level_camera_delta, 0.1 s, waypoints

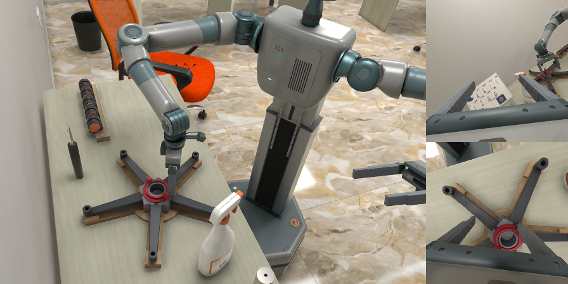R -46 995 860, 0 100 1, -2 1 -100, 123. L 433 627 553, -99 7 -15, -11 41 90, 128. Base. Camera 1092, 6 68 73, 100 -9 0

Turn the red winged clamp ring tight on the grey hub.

R442501468499474500501 L500500500500500500500 B500501500
